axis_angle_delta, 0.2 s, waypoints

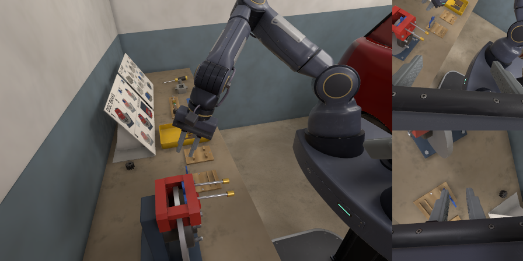R 523 -177 1000, 37 -2 -93, 85 -40 35, 26. L 299 165 1259, 10 -77 -63, -92 -31 24, 110. Base. Camera 566 319 1400, -13 -82 -56, -98 20 -7

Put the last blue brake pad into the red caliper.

right position: -0.3 -1.3 -1.7; rotation: 0.37 -0.26 -0.89 10.1
left position: 0.0 0.0 0.0; rotation: 0.15 -0.98 0.10 0.1
